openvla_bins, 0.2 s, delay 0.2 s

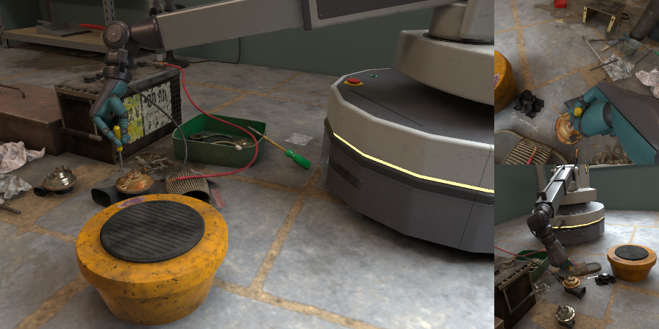R -285 -58 922, 48 87 13, -86 49 -11, 0, tips 17 48 121, 26 60 122, 5 39 117, -8 29 64, -17 31 57. Camera 517, 3 -89 -45

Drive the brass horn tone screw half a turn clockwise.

127 128 129 133 119 135 0 128 128 128 128 128 128 128 128 128 128 128 128 128 128 128
